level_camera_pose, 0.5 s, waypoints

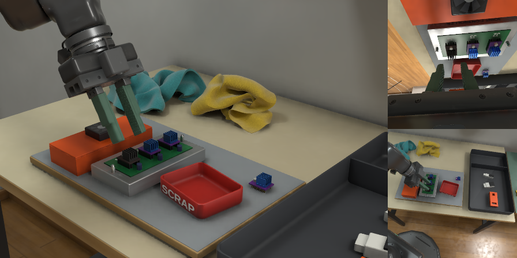R -99 336 738, 38 85 -36, 69 0 73, 30. Camera 431, 0 41 91, 100 0 0
R475584435538585464569500573030

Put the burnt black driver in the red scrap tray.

R476591434538585464569500573030
